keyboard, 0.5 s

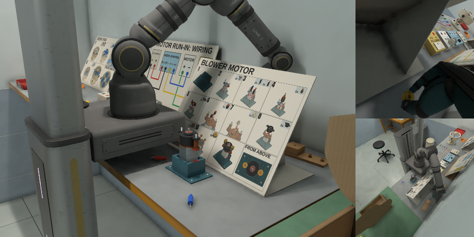R 221 337 1037, 7 99 -11, -84 12 53, 8, tips 13 25 104, 13 53 105, 6 37 53. Base. Camera 411, 0 30 95, 100 1 0

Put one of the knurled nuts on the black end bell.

> r95 i1 e5 l1 x8
